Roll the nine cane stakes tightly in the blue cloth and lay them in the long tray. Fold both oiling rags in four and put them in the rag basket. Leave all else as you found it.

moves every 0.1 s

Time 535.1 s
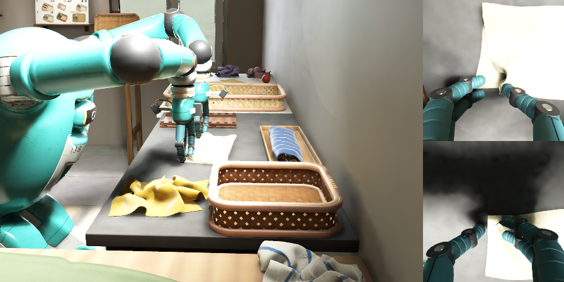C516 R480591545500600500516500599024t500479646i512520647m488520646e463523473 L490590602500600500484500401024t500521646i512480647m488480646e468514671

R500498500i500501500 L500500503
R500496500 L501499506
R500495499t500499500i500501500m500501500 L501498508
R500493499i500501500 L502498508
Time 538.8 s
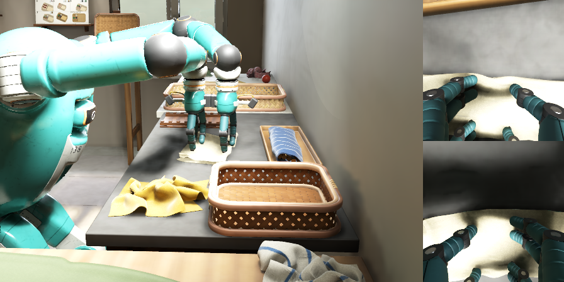C516 R486592575500600501519499598048t500467646i512532647m488532647e474524502 L509591570500600501481501402047t500533646i512468647m488468647e480519637

R500504500 L500504500
R500504500500500500500
Li500499500
Lt500501500
R500504499
Lm500499500
Rt500501500m500499500 Lt500499500i500501500m500501500
Rt500505499i500497500m500497499
Rt500508498i500494499m500494499
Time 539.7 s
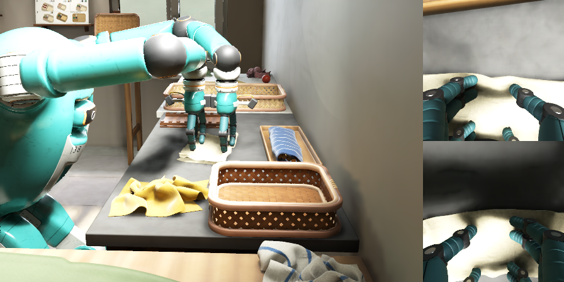C516 R486592575500600501519499598047t500467645i512531646m488531646e474524501 L509591570500600501481501402046t500532646i512469646m488468646e480519637

Rt500510498i500492499m500493499
Rt500510498i500491499m500492499 Lt500498500i500503500m500503500
Rt500509498i500492499m500492499 Lt500493499i500505500m500505500
Rt500505500i500495500m500495500 Lt500487497i500510498m500510498
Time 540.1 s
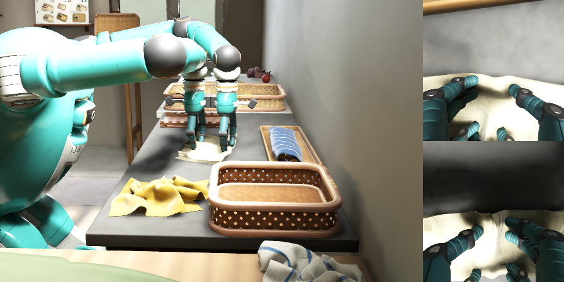C516 R486592575500600501519499598028t500478643i512523645m488523645e474525501 L509591570500600501481501402043t500530645i512471646m488470646e480520637

Rt500501501 Lt500483495i500512497m500512497
Ri500499501 Lt500488497i500510498m500510498
Rt500497501i500501501m500501500 Lt500495500i500505500m500505500
Rt500494502i500504502m500504501 Lt500501502i500501501
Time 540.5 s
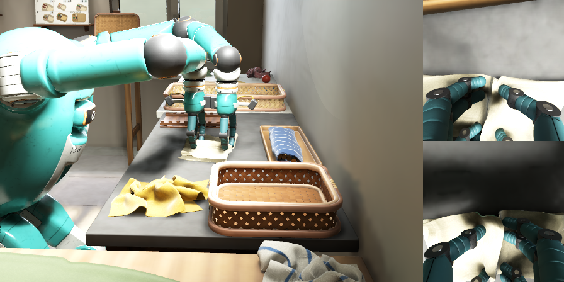C516 R486592575500600501519499598024t500480644i512521645m488521645e474524501 L509592571500600501481501402017t500515642i512481644m488481644e480520637

Rt500492502i500505502m500506501 Lt500503502m500500501
Rt500492502i500506502m500506501 Li500500501m500500501
Rt500493502i500506502m500505501 Lt500502501i500499501
Rt500493501i500507501m500504501 Lt500503501m500499501
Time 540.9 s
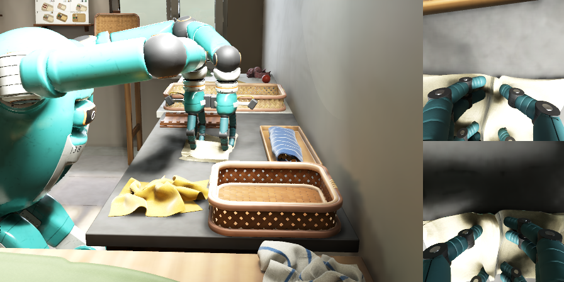C516 R486592575500600501519499598033t500475645i512523646m488526646e474524501 L509592570500600501481501402019t500517644i512481645m488481645e480520637

Rt500494501i500507501
Rt500498501i500503501m500501500 Lt500502501i500499501
Rt500505499i500497500m500497499 Lt500503501i500498501m500498501
Rt500511498i500492499m500493499 Lt500505501i500496501m500496501
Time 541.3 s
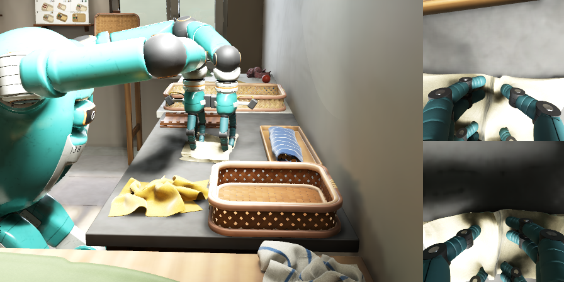C516 R486592575500600501519499598034t500474645i512525646m488526646e474524501 L509591570500600501481501402022t500519644i512481646m488480646e480520637

Rt500516495i500488497m500488497 Lt500507501i500494501m500495501
Rt500512497i500490498m500491498 Lt500507501i500494501m500494501
Rt500505499m500495499 Lt500506501i500494501
Rt500499502i500499501m500499501 Lt500505501i500495501m500495501
R500501500t500497502m500501501 Lt500499500i500501500m500501500
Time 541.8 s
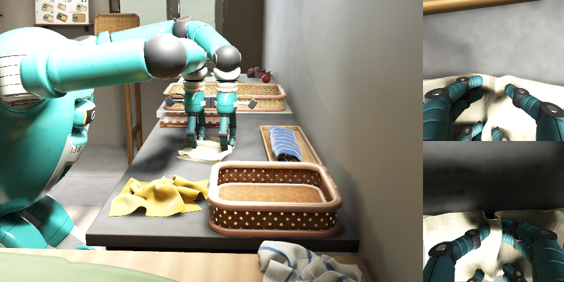C516 R486593575500600501519499598013t500486642i512515644m488517645e474525501 L509591570500600501481501402033t500526645i512476646m488476646e480520637

Rt500494502i500504502m500503501 Lt500493499i500505499m500505499
Rt500491503i500507503m500506502 Lt500488497i500510498m500509498
Rt500491503i500508503m500506502 Lt500486496i500511497m500510497
Rt500491502i500509502m500506501 Lt500492498i500507499m500507499
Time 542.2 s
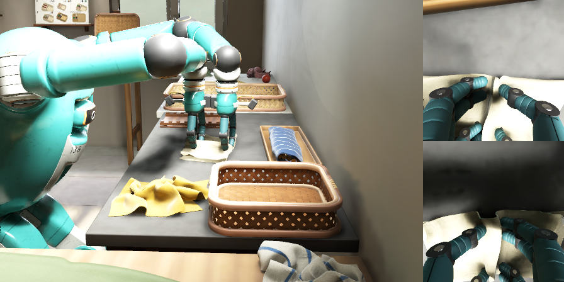C516 R486592575500600501519499598022t500480645i512518646m488521646e474524502 L509592570500600501481501402012t500514642i512485644m488484644e480520637

Rt500492502i500509502m500505501 Lt500498500i500503500m500503500
Rt500493502m500504501 Lt500502502i500500501m500500501
Rt500494502i500507502m500503501 Lt500503502i500499501m500499501
Rt500501500i500500501m500499500 Lm500499501
Rt500507498i500495499m500494499 Lt500505501i500496501m500497501
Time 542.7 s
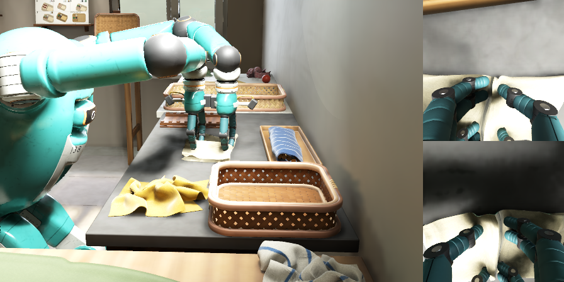C516 R486592575500600501519499598030t500476645i512523646m488524647e474524502 L509592570500600501481501402012t500515643i512486645m488485645e480520637

Rt500512496i500490497m500490497 Lt500507502i500494502m500494502
Rt500512496i500490497m500490497 Lt500507502i500493502
Rt500507498i500494499m500494498 Lt500506502m500494502
Rt500501501i500499501m500499501 Lt500506501i500495501m500494501
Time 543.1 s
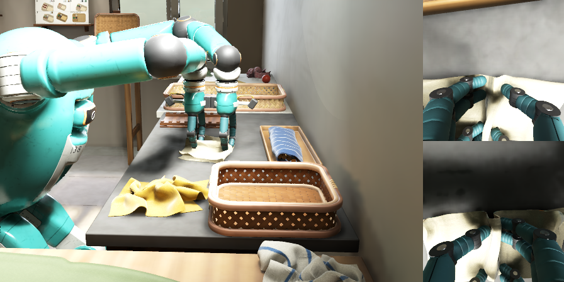C516 R486593575500600501519499598009t500488642i512514644m488515644e474525502 L509591570500600501481501402021t500520645i512481646m488481646e480520637

Rt500498502 Lt500504501m500496501
Rt500496502i500502502m500502501 L501502501t500503501
Rt500494502i500505502m500504501 Li500499500m500499500
Rt500492502i500506502m500505501 Lt500496499i500504499m500503499
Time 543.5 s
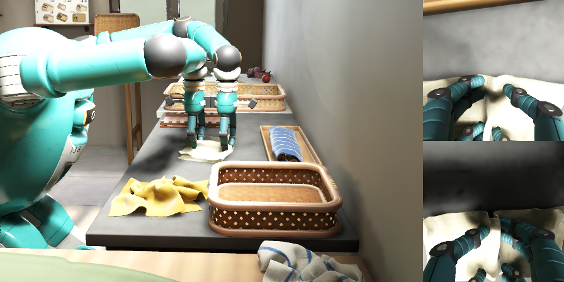C516 R486592575500600501519499598013t500485643i512514645m488516645e474524502 L509591570500600501481501402026t500523645i512479646m488479646e480520637

Rt500492502i500507502m500505501 Lt500491497i500507498m500507498
Rt500493502i500507502m500505501 Lt500489497i500509498m500508498
Rt500494502i500507502m500504501
Rt500494502i500507502m500503501 Lt500497500i500503500m500503500
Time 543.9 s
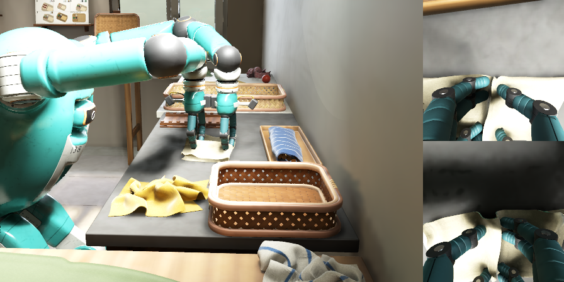C516 R486592575500600501519499598022t500480645i512518646m488520646e474524502 L509592571500600501481501402009t500513643i512487645m488486645e480520637

Rt500494502i500506502m500502501 Lt500500501
Rt500495502m500502501 Lt500502501i500500501m500500501
Rt500502500i500499500m500498500
R500503499t500509497i500494498m500493498 Lt500503501i500499501m500499501
Rt500515494i500489496m500488496 Lt500504502i500496501m500497501
Rt500515494i500488496m500489496 L500501500t500505502i500495501m500495501
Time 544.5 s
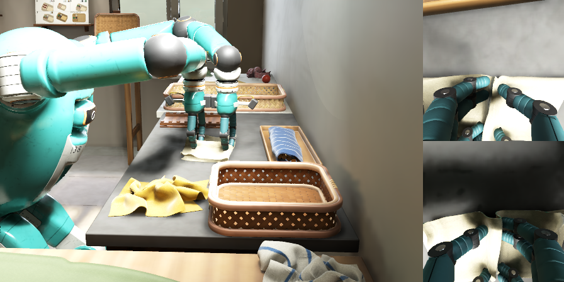C516 R486592575500600501519499598012t500486643i512515644m488516645e474524501 L509592571500600501481501402012t500515644i512486646m488486646e480520637

Rt500508497i500493498m500493498 Lt500505502i500495501
Rt500501501i500498501m500498500 Lt500505501i500495501m500495501
Rt500498502m500500501 Lt500502501i500499501m500499501
Ri500500501 Lt500497499i500503499m500503499
Rt500498502i500501501m500501501 Lt500492497i500507498m500506498
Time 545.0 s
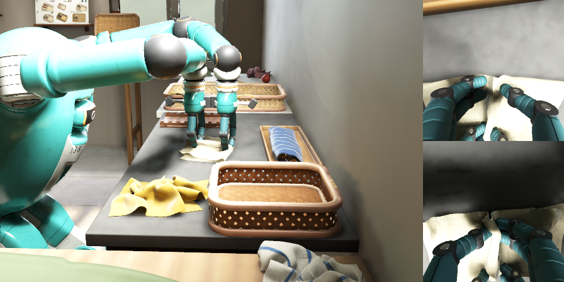C516 R486593575500600501519499598003t500491642i512510644m488511644e474525501 L509591571500600501481501402017t500517645i512483646m488483646e480520637

Rt500497502i500502502 Lt500488496i500509497m500509497
Rt500499501i500501501 Lt500489496i500509497m500508497
Rt500501500i500499500m500499500 Lt500490496i500509497m500509497
Rt500504499i500498500m500497500 Lt500492497i500508498m500507498
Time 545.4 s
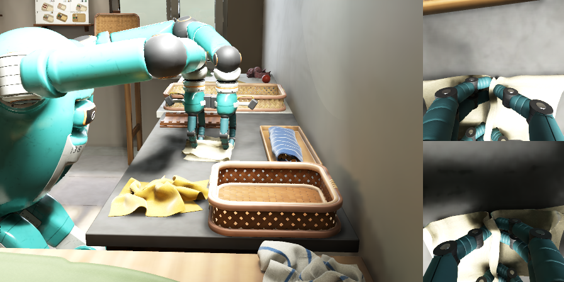C516 R486592575500600501519499598003t500490643i512510644m488511645e474524501 L509592571500600501481501402001t500508642i512490644m488490644e480520637

Rt500509497i500493498m500493498 Lt500491497m500507498
R500501500t500511495i500492497m500491497 Li500508497m500507498
Ri500491497m500491497 L500500500t500490496i500509497m500508498
Rt500510496m500491497 Lm500509497
R500500500 Lt500490495i500510497
Ri500491497 L501500500t500489495m500510496
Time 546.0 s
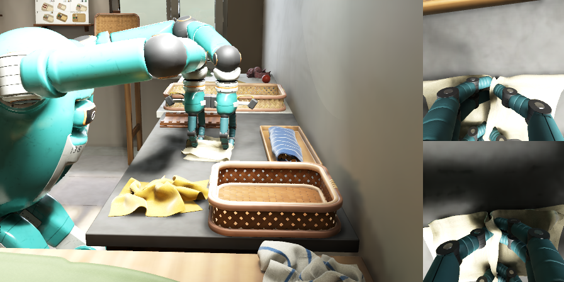C516 R486592575500600501519499598000t500493643i512509645m488509645e474524501 L509591571500600501481501402000t500508643i512490645m488491645e480520637

R500500500t500510495 Li500510496
Rt500511495i500490496m500491496 L500499500
R500500500
R500499500
hold
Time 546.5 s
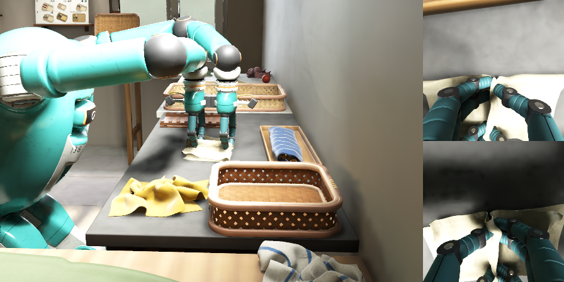C516 R486592575500600501519499598000t500493643i512508645m488509645e474524501 L509591571500600501481501402000t500508643i512491645m488491645e480519637

hold
Rm500490496
R500499501e500496501 L501498500
R500497500 L501496500
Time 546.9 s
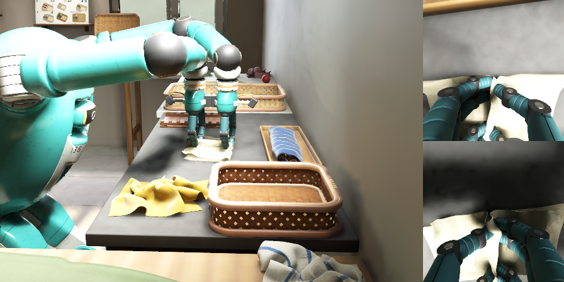C516 R487592575500600501519499598000t500493643i512509645m488508645e474524502 L509590571500600501481501402000t500508643i512491645m488491645e480519637

R499494500 L500494499
R499492500 L500493500
R499489500 L500490500e498491499
R499487500 L500487500
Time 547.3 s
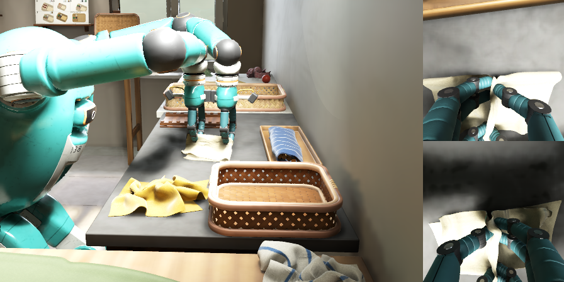C516 R486588575500600501519499598000t500493643i512509645m488508645e473521501 L509587571500600501481501402000t500508643i512491645m488491645e479517637

R500484500 L500484500
R500483500 L501483500
R500485500 L501485500
R499489501 L500489500
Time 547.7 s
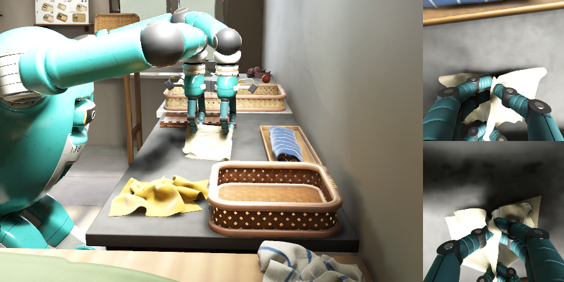C516 R486581575500600501519499598000t500493643i512508645m488508645e472518501 L509580571500600501481501402000t500508643i512491645m488491645e479513637

R499494500 L501494500
hold
R500500500
hold
L500500500
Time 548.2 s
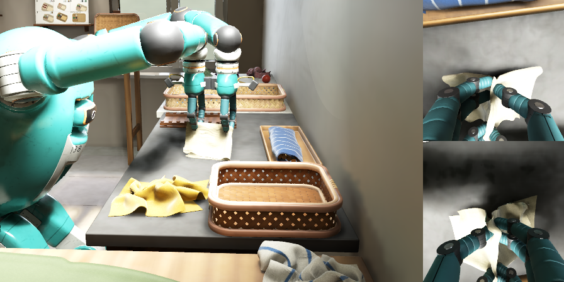C516 R486580575500600501519499598000t500493643i512509645m488508645e472517501 L509579571500600501481501402000t500508643i512491645m488491645e478513637

R499496501 L500496500
R499491501 L501491500
R500483500 L501484500
R500478500 L501478500
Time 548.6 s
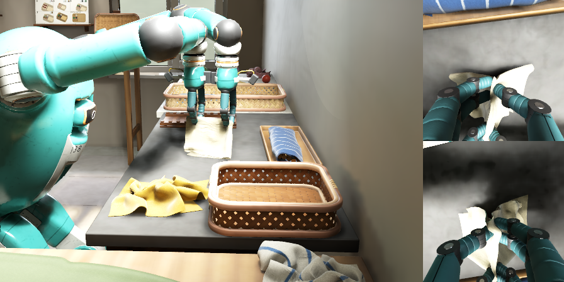C516 R486576575500600501519499598000t500493643i512509645m488508645e472516501 L509575571500600501481501402000t500508643i512491645m488491645e478511637

R499474500e495484500 L500473500
R499473499500498500500 L500473501500498500500
R499474497500494500500 L502474502500494500500
R500475495500491500500 L503475502500491500500
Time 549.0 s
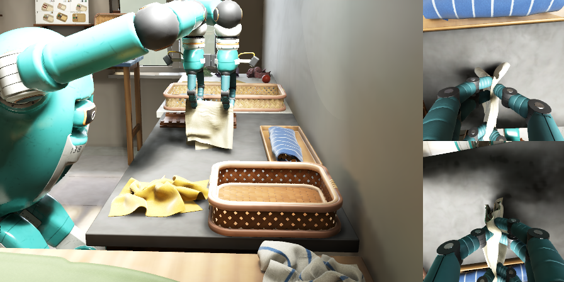C516 R486563574500600501513499599000t500493643i512508645m488508645e470510501 L509562571500600501486501401000t500508643i512491645m488491645e476506637

R502478493499488500500 L503478502500488500500
R502481491499485501500 L504481503499485500500
R503484490499484501500 L505484503499484500500e495489500
R505486489498484500500 L505486502499483500500
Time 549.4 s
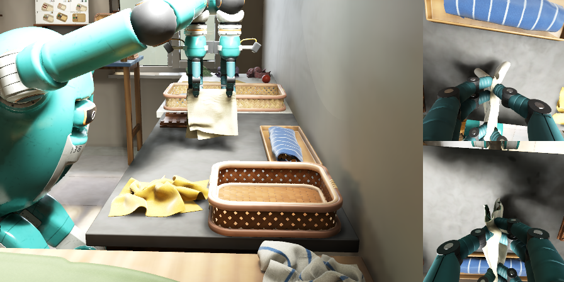C516 R488555570500600500491500600000t500493643i512508645m488508645e469507499 L511554572500600500508500400000t500508643i512491645m488491645e474502637

R506488487497484499500 L505488500498483499500
R507491486497484499500 L506491499497484499500
R509492486497484499500i500490496 L507492499497484499500
R510492485496484499500 L507492498497483499500
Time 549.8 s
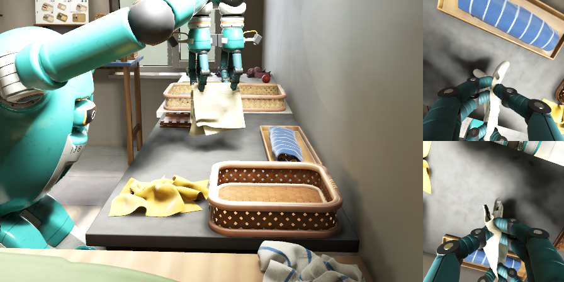C516 R491551564502600496468505594000t500494643i512508645m488508645e468507497 L513550571502600496533495406000t500508643i512491645m488491645e473499637

R511493485496484499500e497496495 L507493497497484499500
R512494484496484499500e494490494 L508494496497484499500
R514494483496484498500e493489493 L508495496496483498500
R515495483496484497500i500490496e495494492 L508495495496484497500
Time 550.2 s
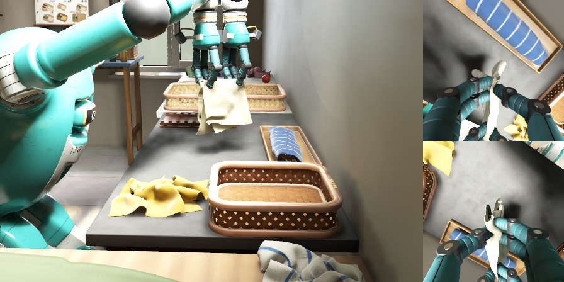C516 R497548557506599491446511583000t500493643i512508645m488508645e466503495 L516547569506599491554489417000t500508643i512491645m488491645e472498636

R516495483496484497500e497498492 L509496495497484497500
R516496483496484497500e498501492 L509496494497484497500
R517498483496484497500e498501492 L508497493497484497500
R517498483496484497500 L508498494497484497500
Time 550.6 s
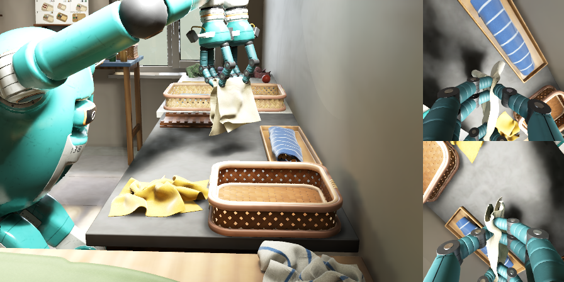C516 R504546550513598488428517567000t500493643i512508645m488508645e465503492 L520545566513599489572483433000t500508643i512491645m488491645e472497635

R517498484497484496500 L507498494496484496500
R517499485497484496500 L506499494497484496500
R517499485497484495500 L506498494497484496500i500510496
R517499485497484495500 L507498493497484495500
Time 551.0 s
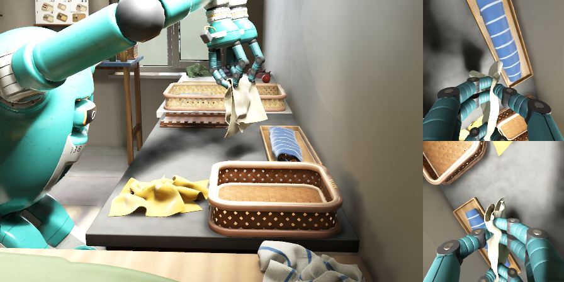C516 R512545544522597488415525547000t500493643i512508645m488508645e464504487 L523544563522597488585475453000t500508643i512491645m488491645e471495633

R518499485497484495500 L506500492498484495500
R519500486498484495500 L506501492498484495500
R520501486498484494500 L507500492498484495500t500489495
R520501486498484494500 L507500491499484495500
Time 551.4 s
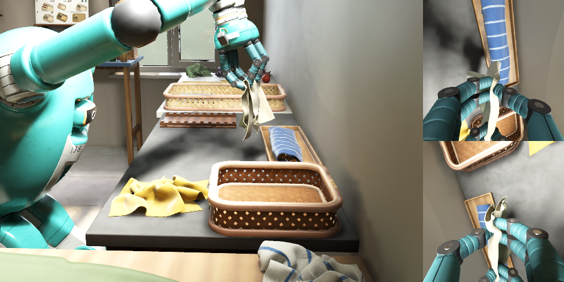C516 R520545538532594492409533524000t500494643i512508645m488508645e462506482 L526544560532594492591467476000t500507643i512491645m488491645e470493629

R520501486499485494500 L508500491499485494500e495493483
R519500488499487494500 L507500491499486494500
R515500491499490495500e495501490 L505500493499490496500
R510501493499493497500 L504501496500493497500t500488494m500510496
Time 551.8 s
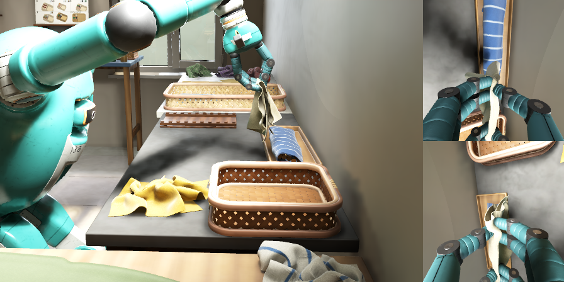C516 R527545534540592497409540507000t500493643i512508645m488508645e461508478 L529544556540592497592460493000t500507643i512491645m488491645e468491622

R505500496500496498500
R502501498
L500499501
hold
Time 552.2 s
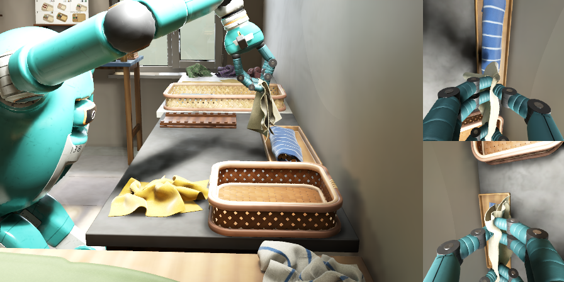C516 R528545533541591498409541505000t500493643i512508645m488508645e460508476 L529544556541591498591459495000t500507643i512491645m488491645e468491621

hold
hold
hold
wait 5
B500498500
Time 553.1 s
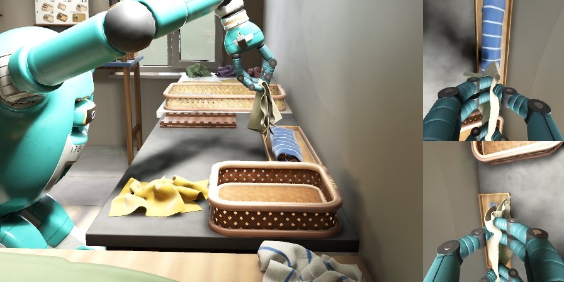C516 R528545533541591498409541505000t500493643i512508645m488508645e460508476 L529544556541591498591459495000t500507643i512491645m488491645e468491621

B500493500
B500486500
B500480500
B500476500
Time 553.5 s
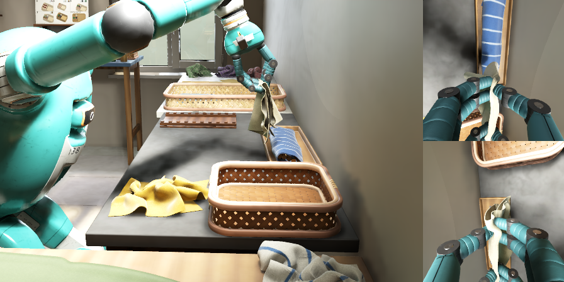C516 R528545528541591498409541505000t500493643i512508645m488508645e460508471 L529544551541591498591459495000t500507643i512491645m488491645e467491616

B500472500
B500469500
B500466501
B500465501
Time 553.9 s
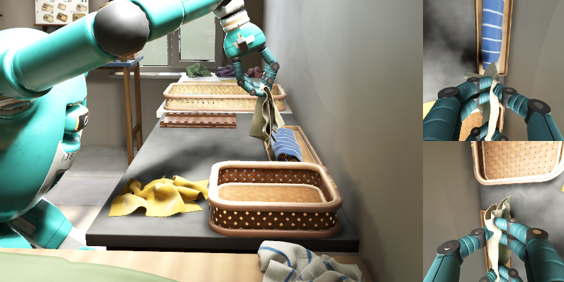C516 R527545515541591498409541504000t500493643i512508645m488508645e459508458 L528544537541591498591459495000t500507643i512491645m488491645e466491602

B500465500
B500467500
B500469500
B500472500
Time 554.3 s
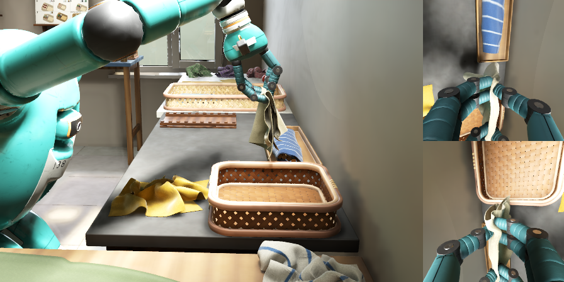C516 R526545500541591498409541504000t500493643i512508645m488508645e458508443 L527544522541591498591459495000t500507643i512491645m488491645e466491587

B500476500
B500481500
B500487500
B500493500
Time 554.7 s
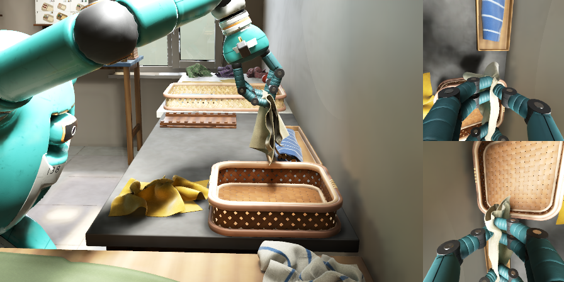C516 R526545491541591498409541505000t500493643i512508645m488508645e458509434 L527544513541591498591459495000t500507643i512491645m488491645e465491579

hold
hold
B500499500
R500500499 B500497500
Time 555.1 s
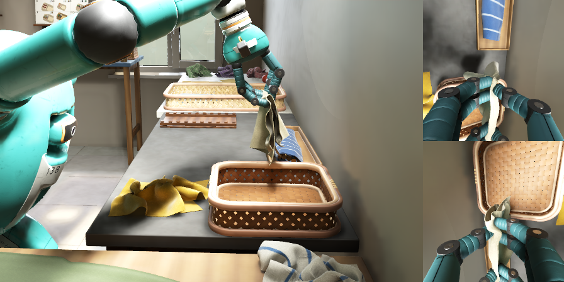C516 R526545491541591498409541504000t500493643i512508645m488508645e458509433 L527544513541591498591459495000t500507643i512491645m488491645e465491578

B500496500
B500495500
B500494500
B500494500
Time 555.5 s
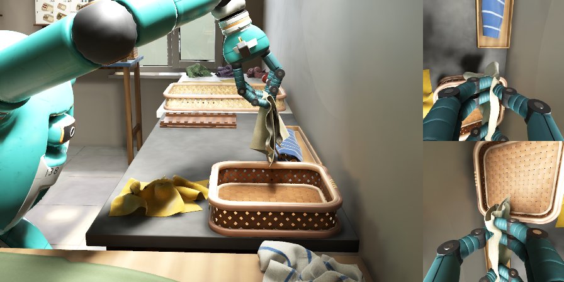C516 R526545489541591498409541504000t500493643i512508645m488508645e458508431 L527544511541591498591459495000t500507643i512491645m488491645e465491576

B500493500
B500492500
B500492500
B500492500
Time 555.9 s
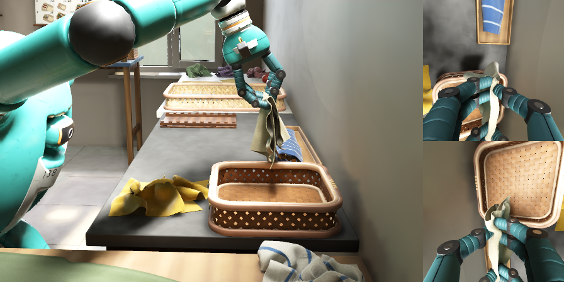C516 R525545485541591498409541504000t500493643i512508645m488508645e458508428 L527544508541591498591459495000t500507643i512491645m488491645e465491573

B500491500
B500490500
B500490500
B500490500
